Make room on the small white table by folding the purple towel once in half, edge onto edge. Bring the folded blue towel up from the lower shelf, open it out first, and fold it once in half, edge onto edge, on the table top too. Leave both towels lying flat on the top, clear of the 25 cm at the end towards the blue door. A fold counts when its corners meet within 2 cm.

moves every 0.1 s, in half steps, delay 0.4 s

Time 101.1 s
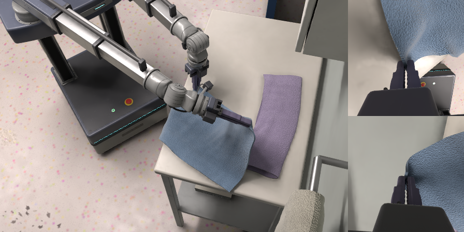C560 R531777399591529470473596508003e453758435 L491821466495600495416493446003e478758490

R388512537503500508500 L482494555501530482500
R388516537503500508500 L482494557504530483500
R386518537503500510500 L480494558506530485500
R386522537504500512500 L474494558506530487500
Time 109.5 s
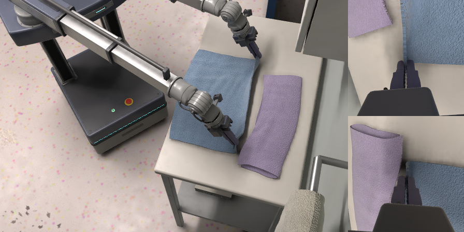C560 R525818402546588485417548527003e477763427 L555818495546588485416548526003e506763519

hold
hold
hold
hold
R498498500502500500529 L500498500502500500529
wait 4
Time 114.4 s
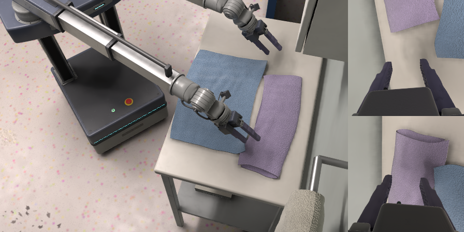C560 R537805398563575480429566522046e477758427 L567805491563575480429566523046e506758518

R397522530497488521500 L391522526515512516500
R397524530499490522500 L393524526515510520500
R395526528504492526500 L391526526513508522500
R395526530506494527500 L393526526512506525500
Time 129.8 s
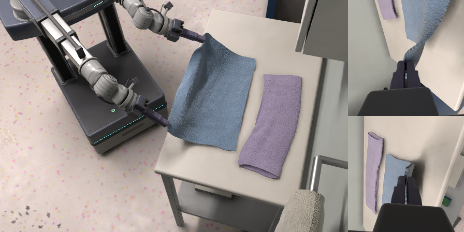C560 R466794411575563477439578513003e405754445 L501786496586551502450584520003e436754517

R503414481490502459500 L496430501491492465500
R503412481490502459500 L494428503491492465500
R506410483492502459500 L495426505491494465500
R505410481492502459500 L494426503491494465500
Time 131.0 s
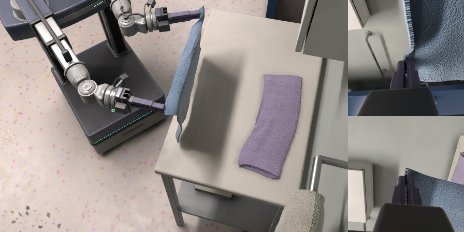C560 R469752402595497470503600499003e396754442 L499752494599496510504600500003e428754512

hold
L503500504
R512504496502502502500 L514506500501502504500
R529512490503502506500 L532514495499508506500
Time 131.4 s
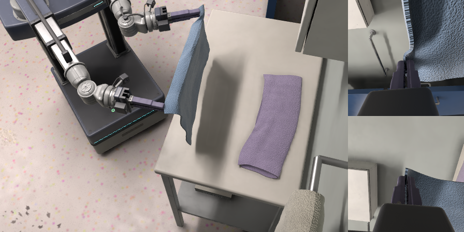C560 R469751402595495470505600498003e396754442 L498751494599494510506600500003e428754512

R552528482504500514500 L555528488500516514500
R571544477507500519500 L572542481501524520500
R579556474508500525500 L580558478502524526500
R579564474510502529500 L580570478505522532500
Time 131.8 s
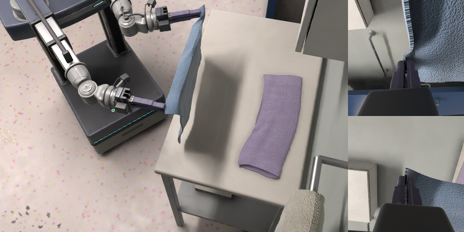C560 R470752401595496469504600499003e396754441 L500752494599495509505600500003e429754512

R573570477511502531500 L576578479507522535500
R567574478511502535500 L570580481508522537500
R564580480512500537500 L564580482508520537500
R558582481512500539500 L558580483508520537500
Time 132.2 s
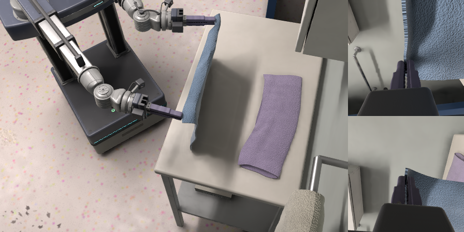C560 R483760397595509470491600502003e407754437 L513760490599509495491600500003e438754515

R548576485512500537500 L550574484505518536500
R539566488511500533500 L541564488505516532500
R527550490508500525500 L529546492504512524500
R517532493505500518500 L517530493502510516500
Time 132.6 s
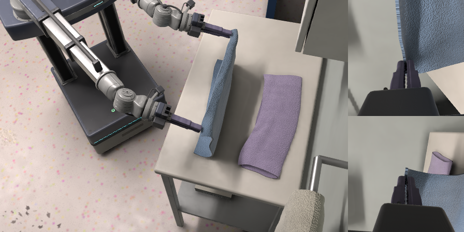C560 R498776392589535471467594511003e426754429 L528777486592535481466594509003e455754517

R508516499503500510500 L508516499501506510500
L502506500501502504500
hold
R498498500 L498498500
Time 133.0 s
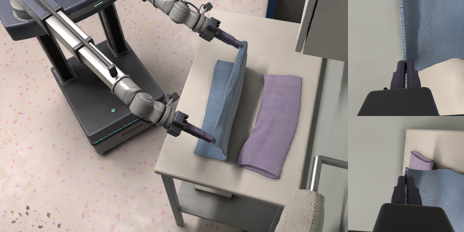C560 R504787390582551474451586515003e436754425 L534786483582551474452586515003e466754518

hold
hold
hold
R498502500 L498502502
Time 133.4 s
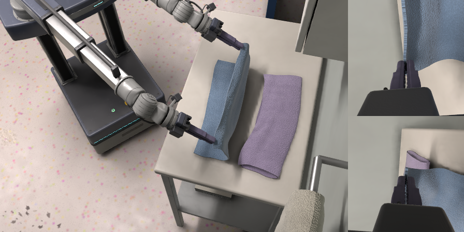C560 R505788390581553474450585516003e437754425 L535787483581552474450585516003e467754518

R498512500e500514502 L498512502e500514500
R498528500e500530502 L500528500e500530500
R498540500e500542502 L500540500e502542498
R500540500e500542502 L500542500e500542498
R500528500e500528502 L498528502e500528500
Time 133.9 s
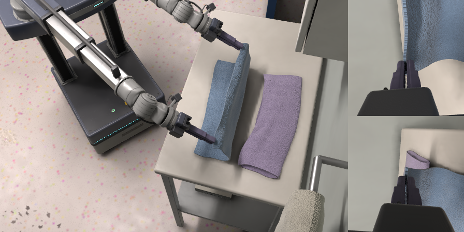C560 R505789390581553474450585516003e437755425 L534788483581552474450585516003e467755518

hold
hold
hold
hold
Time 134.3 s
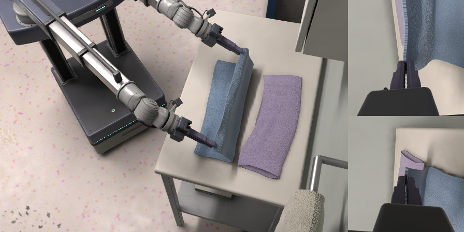C560 R505796390581553474450585516003e437763425 L535796483581552474450585516003e467763518

R498498500
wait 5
R494498511 L494498511
R487498524 L487500522500500502500
R476502544501502504500 L476502544501500504500
R466506556501502506500 L466508558503498506500
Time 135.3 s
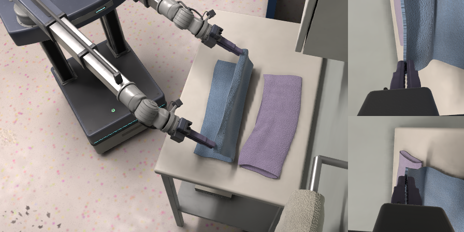C560 R505796390581553474450585516003e437763425 L535796483581552474450585516003e467763518

R453514552501500510500 L455516553503498510500
R449520536504500514500 L449522536506500513500
R456522519504500514500 L456522517504500514500
R471516506503500510500 L469516507503500510500
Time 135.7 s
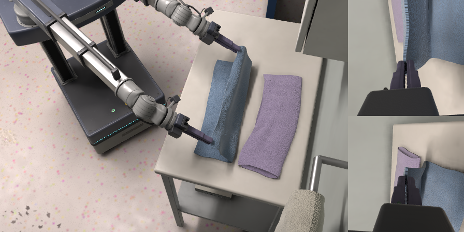C560 R501797397580554474449584517003e434763432 L531797491580554474449584516003e463763525

R484508500
L494502501
R498500500
hold
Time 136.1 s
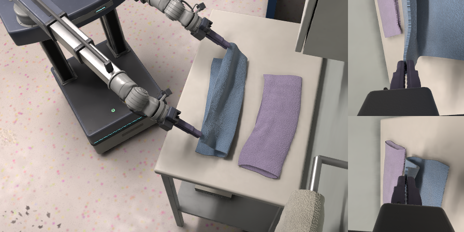C560 R493800402576560475442580518003e428762436 L523800495576560476443580518003e458762529

R500500500500500500500
hold
hold
hold
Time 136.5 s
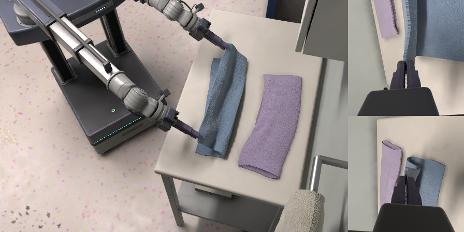C560 R492801402575561475442579519003e428762436 L522801495575561476442579519003e458762529

R498498500
hold
R498500500500500500500 L498500500
R498504500500500502500 L492504501500500502500
R496510503503500506500 L482510505503500506500
R497520505504500512500 L469522507504500514500
R495530505505500519500 L457532510507500519500
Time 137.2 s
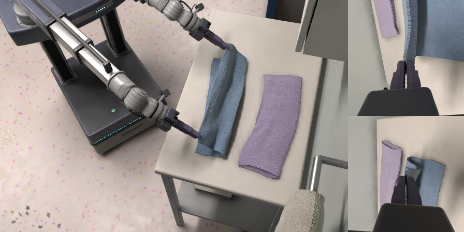C560 R492801402575561475442579519003e428762436 L522801495576561476442579519003e458762529

R495538505508500523500 L457538510508500523500
R495540505510500527500 L463540508508500525500
R496540503510500527500 L478540503508500527500
R498538502508500527500 L490540501508500527500
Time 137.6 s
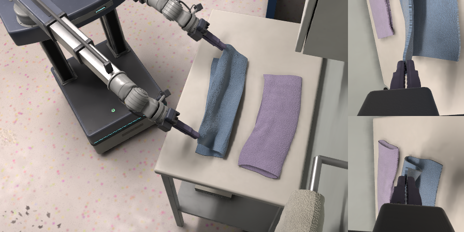C560 R492804402572565477438576520003e430762435 L518804496572566477438576520003e456762529

R498536500508500527500 L498536500508500527500
R498534500508500527500 L500532502508500527500
R498528500508500525500 L500528500508500525500
R500522500507500521500 L498522500507500521500
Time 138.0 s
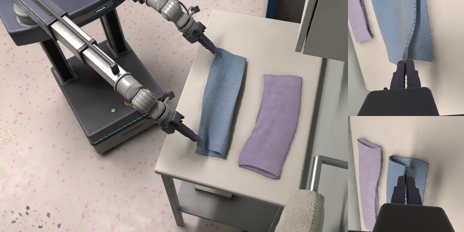C560 R491810403561576480427565524003e435762434 L512810497562576480427565523003e457762528

R500514500504500516500 L498514500506500515500
R500508500503500510500 L498508500503500510500
R498504502501500506500
hold
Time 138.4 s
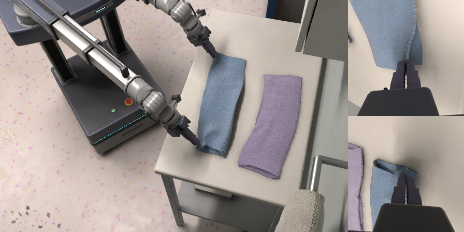C560 R491818403546588485417548527003e445763430 L512818497546588485416548527003e467763524

hold
hold
hold
R500498500
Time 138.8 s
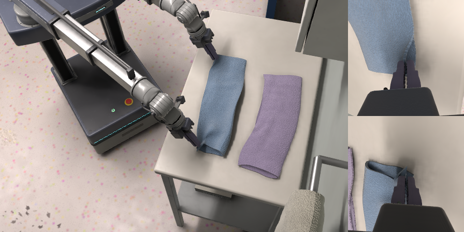C560 R491820403540591487414542528003e448763429 L512819497540591487414542528003e469763523

hold
hold
hold
R498498500500500500521 L500498500500500500521
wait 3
R500498500
hold
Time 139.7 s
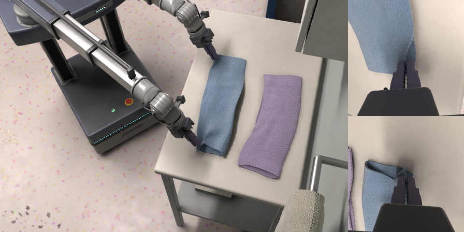C560 R491819403540591487414542528003e448763429 L512819497540591487414542528003e469763523

hold
hold
hold
R490496503500500498500 L490496503500500498500
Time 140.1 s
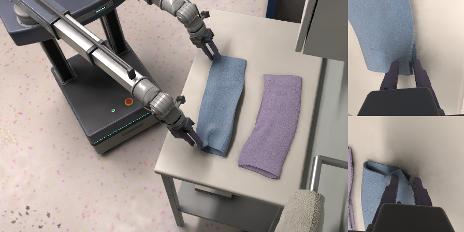C560 R491820403540591487414542528024e448763429 L512819497540591487414542528024e469763523

R479494505499500496500 L479494507
R459490512499500492500 L460492514499500496500
R446484516496500486500 L448492518499500494500
R444480518495500482500 L446494518
R448478518493500483500 L454496515
R463482512496500484500 L469498509
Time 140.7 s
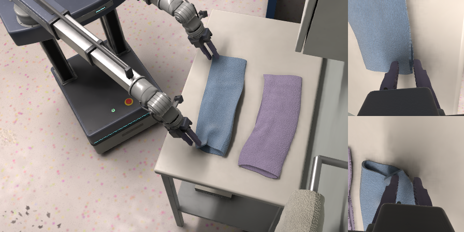C560 R488819404541590486414543528024e446763430 L510819498541590487414543528024e467763524

R479486507497500490500 L482500505
R490492501
R496496501500500498500 L498498500
hold
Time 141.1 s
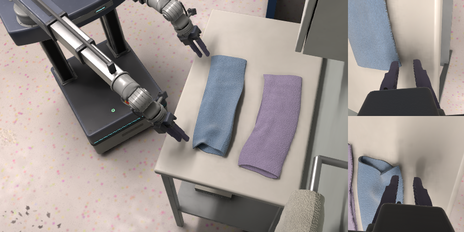C560 R478815407551584483420554526024e429763436 L500818502543589486415546527024e456763529

R500498500
hold
hold
hold
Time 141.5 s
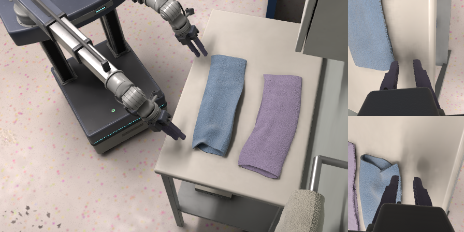C560 R476815408553583483421556526024e426763437 L499819502543589486415545527024e455763529

R500498502
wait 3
R510494500497500496476 L501498504
R524490500497500494500 L503496508502496498500
R547484503497500490500 L508494513503494495500
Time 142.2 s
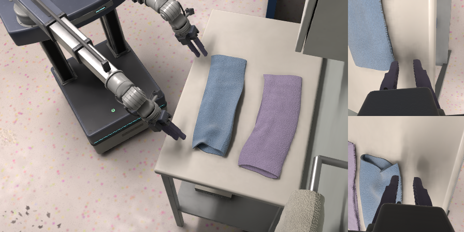C560 R477815408553583483421556526024e427763437 L499819502543589486415545527024e455763529

R565480502496500486500 L513492518505490493540
R580482504496500488500 L515492522507490493540
R584488506 L518490524507488491540
R584498510500500500500 L517488522507488491540
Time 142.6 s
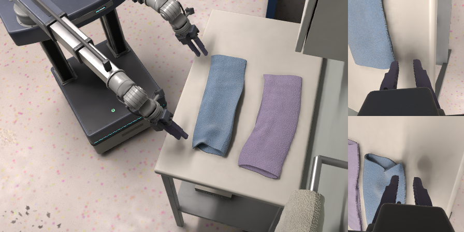C560 R481813408556581482423559525020e429763438 L500818503545589488415546526024e455763529

R582504510503500504500 L517488522507488491540
R578514507504500512500 L520486527506488489540
R573520501505500518500 L523482533508486487532
R566524494505500521500 L526478537510482484500
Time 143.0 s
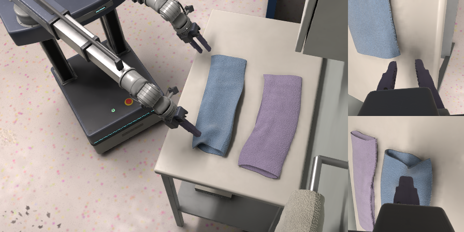C560 R495811409560578480426563524000e438763438 L503817507550587494416549522034e455763529

R555524488507500521500 L528476536510482484500
R546520485507500517500 L525476533508484485500
R541512488504500514500 L520478527506488487500
R535506489503500508500 L513482520504490489500
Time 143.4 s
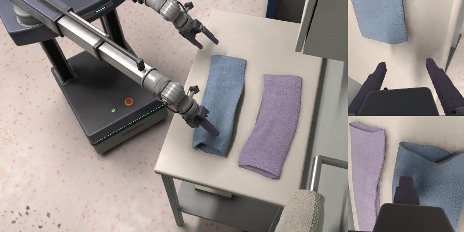C560 R510815410553583482421556525000e455763437 L507815512556583503418555518070e455763529

R527500492 L510486515503492493500
R519498493500500502500 L506490511501494496500
R512498496 L503492508502498498500
hold
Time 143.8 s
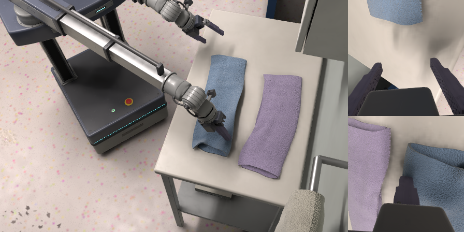C560 R519819407543589486415546527000e471763432 L512811518563577513422562513080e456763528

hold
hold
hold
hold
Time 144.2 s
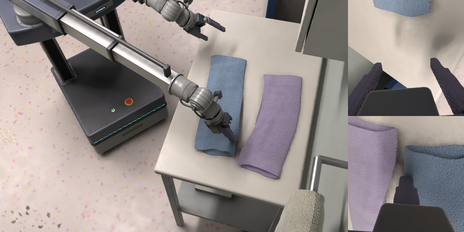C560 R523819406542590486415544528000e477762430 L513809520565575516424564511080e456762529

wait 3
R500500500 L498498500
L498500500
R500504500 L498502500
R500506500 L498504500
R498506500 L498506500
R498508500 L500506500
R500508500 L500508500
R500508500 L500508500
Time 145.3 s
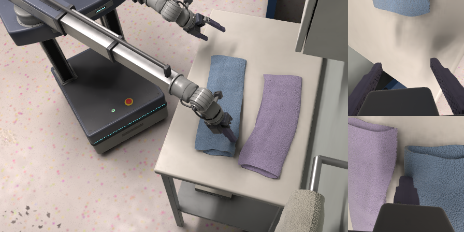C560 R523819406542590486415544528000e477763430 L513810520565574516424564511080e456763529

R500508500 L498508500
R498508500 L498508500
R498508498 L498508500
R498508498 L498506500
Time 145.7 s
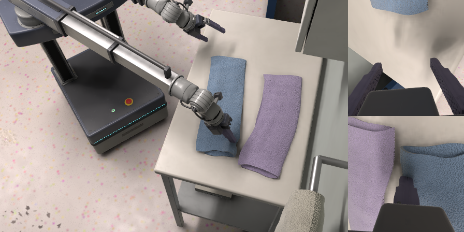C560 R523821406542590486415544528000e477765430 L513812520565575516424564511080e456765528

R500506498 L498504500
R498496500e500498500 L500496500e500498500
hold
hold
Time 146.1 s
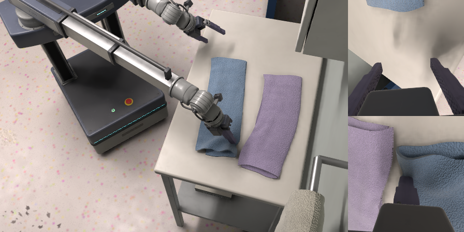C560 R523823406542590486415544528000e477767430 L513814520565575516424564511080e456767529

hold
hold
R500496500 L498496500
R500486500e502488500 L498486500e500488500
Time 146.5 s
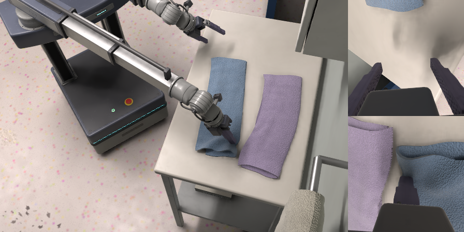C560 R523823406542589486415545528000e477767430 L513814520565575516424564511080e456767529

R500470500e502472500 L498468500e500472500
R498454500e500458500 L498452498e500458498
R498446500e500450500 L498446500e500450498
R498454500e500456500 L500454500e502456500
R500472500e500474500 L500472500e502474500
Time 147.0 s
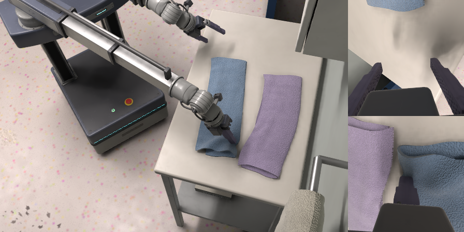C560 R523822406542590486415545528000e477766430 L513813520565575516424564511080e456766529

hold
L498498500
R498498500
hold
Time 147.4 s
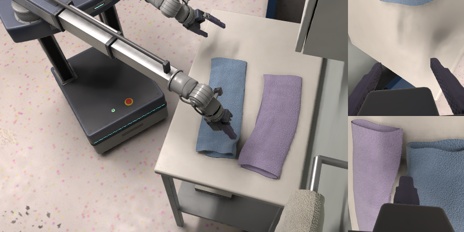C560 R523813406542590486415544528000e477758430 L513804520565575516424564511080e456758529

hold
R486498498498498500536 L497504494499500504460
R471498496498494502500 L496512486497500509460
R447500494497488505500 L496524472495502519460
R430502492495484507500 L494532462494502525460
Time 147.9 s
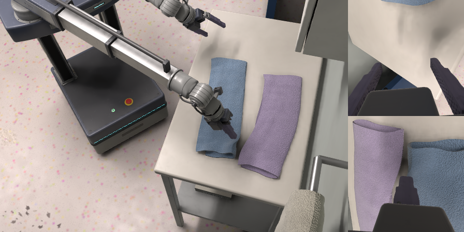C560 R523813406542590486415545528000e477757430 L513803520565575516424564511080e456757529

R422504491495484509500 L493538455491502532468
R424506493498486512500 L491536453491502534500
R432510494502492514500 L493534451489502534500
R438512493505496518500 L493530451489504534500
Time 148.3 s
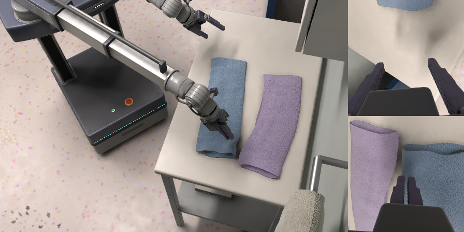C560 R518813405542590486413544524010e473757429 L513806517560579515420559511068e458757527

R447514494507500521500 L491526451489504534500
R453514495510500525500 L491520453491504534500
R461512496510500527500 L492514457490502530500
R469510497510500525500 L494510462492502526500
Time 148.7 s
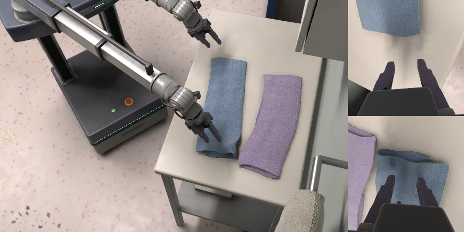C560 R503815403535593489408536515036e461757427 L511814507540592508408539508036e470757519

R480506499507500519500 L496504474495500519500
R488502500506500513500 L498502484496500511500
L497498494
L496498499498500502500
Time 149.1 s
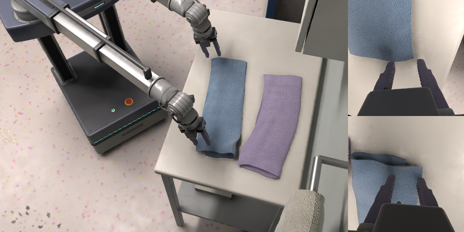C560 R494818402520598495403520516036e464756422 L510818498519598501402519509036e480756514

hold
hold
R498498500500500502500
R498498500501500504500
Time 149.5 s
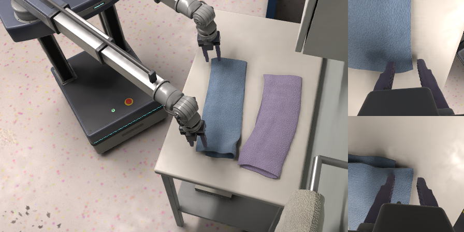C560 R492819402512599498402512517036e466757420 L510819495513599499401513508036e483757513

R498498500501500506500
R498498500501500506500
R496498503501500506500
L496498501
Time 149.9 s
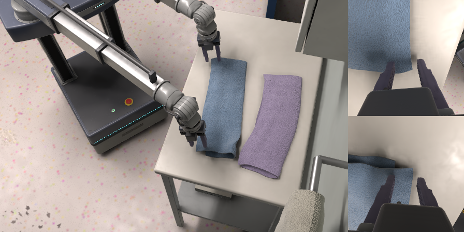C560 R492819402511599498402511517036e467757420 L509819495512599499401512508036e483757513

hold
hold
hold
hold
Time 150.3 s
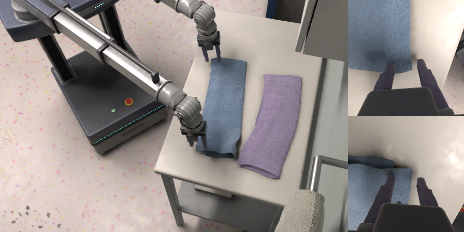C560 R492819402507600499402507517036e468757420 L509819495512599499401512508036e483757513

R500498500
hold
R498500500 L500500500
R498502500 L500502500
R498504500 L498504500
R498504500 L498504500
R498506500 L498504500
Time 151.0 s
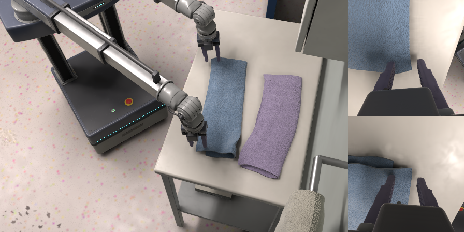C560 R492819402507600499402507517036e469757420 L509819495512599499401512508036e483757513

R498506500 L498506500
R500506500 L498506502
R498508500 L498508500
R498508500 L500508500
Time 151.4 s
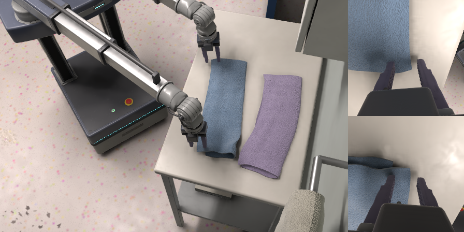C560 R492820402507600499402507517036e469758420 L509820495512599499401512508036e483758513

R498510500 L500508500
R500508500 L498508502
R500508500 L498508502
R498508502 L498508500
